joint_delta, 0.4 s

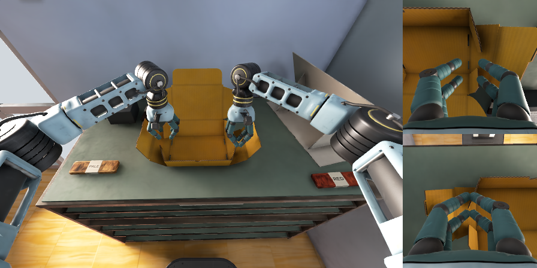R joints 84 24 -85 69 -83 104 135, 499 -129 922, -33 -1 -94, -2 100 0, 0, tips 19 -6 131, 19 7 131, -19 6 131, -19 -7 131. L joints 79 30 -75 83 -101 97 142, 534 131 924, 0 0 -100, -1 100 0, 28, tips 18 22 132, 19 -22 131, -19 -22 131, -19 22 131. Torso joints 665. Base. Head 0 48. Camera 134 0 1364, 67 0 -74, 0 -100 0

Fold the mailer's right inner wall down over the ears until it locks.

R526531492560367353513500t500502499i500496498m500496498r500503499 L500500500500500500500501t500500500i500500501m500499500r500501500 B500500500
